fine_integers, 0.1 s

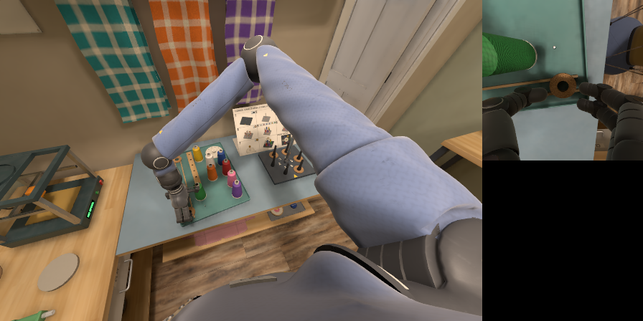R 546 105 50, 0 -1 -100, -99 11 -1, 50, tips 0 -37 161, 15 36 162, -15 36 162. Base. Camera 133 -27 764, 65 -21 -73, -31 -95 0
54573,10478,5047,20928,-23401,153,5047,0,-3700,16096,1517,3601,16202,-1517,3594,16198,0,0,0

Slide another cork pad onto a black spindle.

54598,10445,4495,20924,-23405,150,5063,0,-3655,16147,1517,3605,16211,-1517,3598,16207,3,1,1
